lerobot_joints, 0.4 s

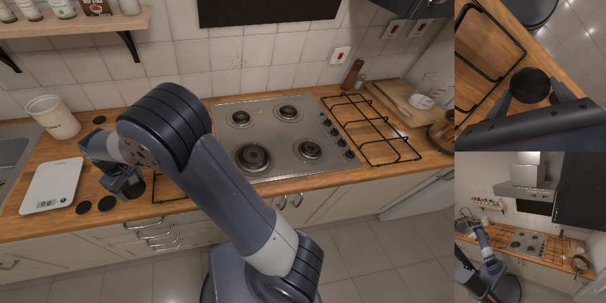R joints -51 46 74 0 60 -10, 384 406 70, 0 0 -100, -88 48 0, 81. Torso joints 566. Base. Head -10 52. Camera 15 142 675, 61 -11 -79, -17 -99 0
{"j1.pos": -51.3, "j2.pos": 45.7, "j3.pos": 74.0, "j4.pos": 0.1, "j5.pos": 60.0, "j6.pos": -10.0, "grip.pos": 73, "t1.pos": 566.3, "forward.pos": 0.0, "left.pos": 0.0, "turn_left.pos": 0.0, "pan.pos": -9.9, "tilt.pos": 51.9}

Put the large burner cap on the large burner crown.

{"j1.pos": -42.3, "j2.pos": 39.1, "j3.pos": 80.1, "j4.pos": -0.1, "j5.pos": 61.0, "j6.pos": 1.7, "grip.pos": 64, "t1.pos": 566.3, "forward.pos": 0.0, "left.pos": 0.0, "turn_left.pos": 0.0, "pan.pos": -9.9, "tilt.pos": 51.9}
